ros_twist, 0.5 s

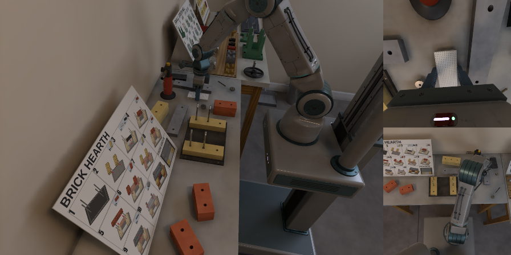R 486 -197 18, -1 0 -100, 0 -100 0, 48. Base. Camera 397 753 683, 8 -73 -68, -98 -17 6

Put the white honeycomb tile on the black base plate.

twist: {linear: {x: -0.016, y: 0.016, z: 0.112}, angular: {x: 0.00, y: 0.00, z: -0.03}}
gripper: {position: 0.038}
cmd_vel: {linear: {x: 0.000, y: 0.000}, angular: {z: 0.000}}
